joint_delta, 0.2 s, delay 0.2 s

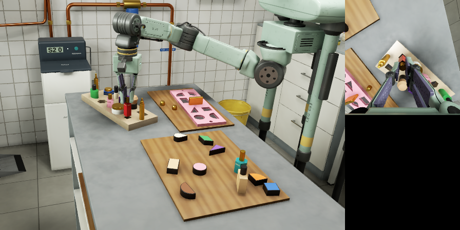R joints 41 104 -78 81 -77 104 -20, 788 6 99, 0 0 -100, 89 -46 0, 13. Torso joints 577. Base. Camera 1038 1103 545, -32 -85 -41, -94 33 5

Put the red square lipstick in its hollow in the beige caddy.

R502513479503516480489493
